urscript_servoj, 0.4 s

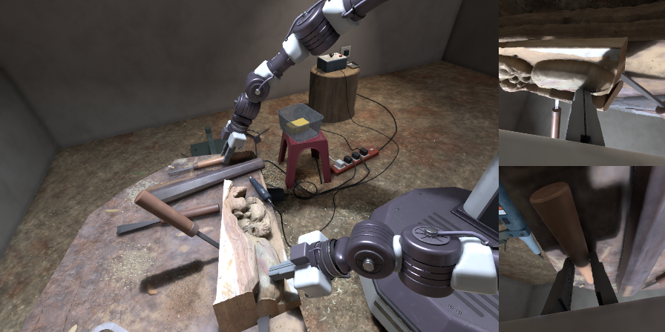R joints 21 60 -54 44 -21 3 77, 435 -661 12, 46 -16 -87, 24 97 -5, 26. L joints 22 -2 -57 66 0 -31 22, 534 -172 57, 58 -51 -63, 66 75 0, 0. Torso joints 411. Camera 654 79 588, -31 -71 -63, -88 47 -11
servoj([0.3626, 1.0478, -0.9405, 0.7753, -0.3590, 0.0539, 1.3494]) # right
rq_move(191) # right
servoj([0.3864, -0.0409, -0.9985, 1.1474, -0.0086, -0.5470, 0.3900]) # left
rq_move(255) # left
set_torso([0.411])

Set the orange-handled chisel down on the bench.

servoj([0.3592, 1.0567, -0.9370, 0.7893, -0.3610, 0.0506, 1.3540]) # right
rq_move(153) # right
servoj([0.3756, -0.0152, -0.9865, 1.2401, -0.0282, -0.6213, 0.3953]) # left
rq_move(157) # left
